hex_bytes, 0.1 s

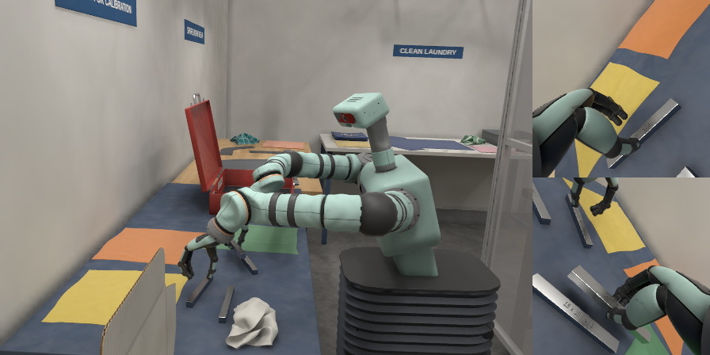R -70 480 1237, 1 100 1, -95 1 -31, 9, tips 13 27 104, 19 48 105, 5 49 106. L -138 481 1042, 1 100 0, 98 0 -20, 31, tips 13 -18 104, 17 -62 105, 3 -62 105. Base. Camera 528, 1 23 97, 100 -4 0

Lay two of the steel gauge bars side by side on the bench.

84F7FD823800800800FFF8008008008008008008008008007FD80580A8008008009B3800800800800800800800800800800800800
